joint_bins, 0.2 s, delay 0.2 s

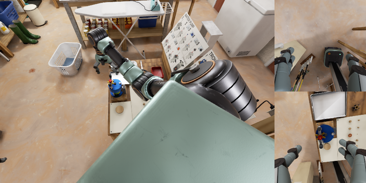R joints 34 14 77 13 -111 135, 575 -341 1086, 0 0 -100, -75 -66 0, 95, tips 0 -57 145, 12 56 146, -12 55 147. L joints 29 15 84 14 -114 88, 552 337 1086, 0 0 -100, 0 -100 0, 126, tips 0 75 145, 12 -74 147, -12 -74 147. Torso joints 926. Base. Head -50 57. Camera 100 -54 1674, 35 -42 -84, -76 -64 0

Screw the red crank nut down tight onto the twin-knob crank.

done
